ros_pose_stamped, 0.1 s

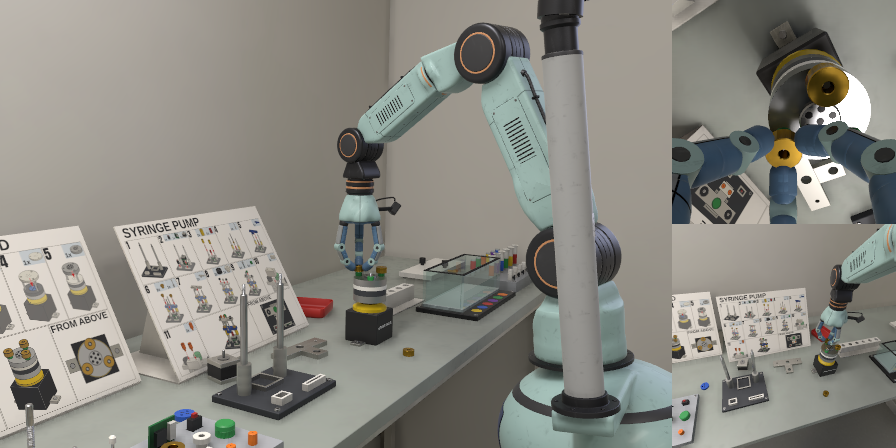R 438 -100 1060, -1 0 -100, -50 87 0, 16, tips 0 -16 146, 14 8 146, -15 8 146. Base. Camera -259 1156 1340, 51 -85 -13, -86 -52 1
pose: {position: {x: 0.4381, y: -0.0997, z: 1.0603}, orientation: {x: 0.258, y: -0.966, z: 0.000, w: 0.003}}
gripper: {position: 0.0165}
thumb: {thumb_x: 0.0000, thumb_y: -0.0157, thumb_z: 0.1461}
index: {index_x: 0.0142, index_y: 0.0081, index_z: 0.1461}
middle: {middle_x: -0.0148, middle_y: 0.0079, middle_z: 0.1460}
base: {forward: 0.0000, left: 0.0000, turn_left: 0.000}

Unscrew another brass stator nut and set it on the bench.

pose: {position: {x: 0.4392, y: -0.0994, z: 1.0603}, orientation: {x: 0.481, y: -0.877, z: 0.000, w: -0.002}}
gripper: {position: 0.0015}
thumb: {thumb_x: 0.0000, thumb_y: -0.0067, thumb_z: 0.1421}
index: {index_x: 0.0032, index_y: 0.0011, index_z: 0.1401}
middle: {middle_x: -0.0038, middle_y: 0.0009, middle_z: 0.1400}
base: {forward: -0.0001, left: 0.0002, turn_left: 0.000}
